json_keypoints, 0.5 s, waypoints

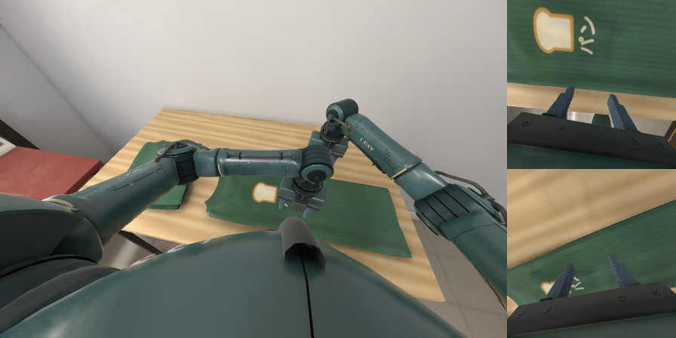R 554 -128 119, 1 1 -100, -15 -99 -1, 64. L 356 -53 112, 0 3 -100, -14 -99 -3, 62. Base. Head 12 50. Camera 105 16 577, 63 13 -77, 21 -98 0
{"right": {"points": [553.5, -129.5, 238.6, 560.6, -86.6, 119.1, 548.4, -169.9, 118.1]}, "left": {"points": [355.7, -57.0, 232.4, 350.1, -93.7, 111.1, 361.5, -12.3, 113.8]}, "base": [0.0, 0.0, 0.000], "head": [0.210, 0.872]}

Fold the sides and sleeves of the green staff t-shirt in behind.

{"right": {"points": [563.6, -96.7, 230.6, 563.6, -53.5, 111.0, 564.2, -137.7, 110.2]}, "left": {"points": [354.2, -99.6, 224.4, 353.0, -137.7, 103.4, 352.6, -55.4, 105.5]}, "base": [-0.2, -0.3, 0.000], "head": [0.208, 0.869]}
